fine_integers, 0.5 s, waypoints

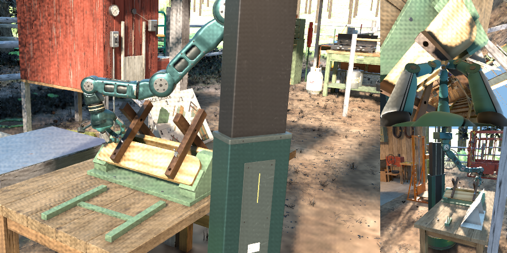R 362 310 161, 34 -60 -73, 62 -44 65, 13, tips 0 -15 152, 13 7 151, -12 7 152. Base. Camera -1286 780 641, 88 -42 -25, -42 -91 4
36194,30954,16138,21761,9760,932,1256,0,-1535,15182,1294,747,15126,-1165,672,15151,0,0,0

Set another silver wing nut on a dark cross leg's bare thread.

36456,30077,15552,21823,9915,933,0,100,-204,14562,286,-457,14410,-463,171,14750,2,0,-1
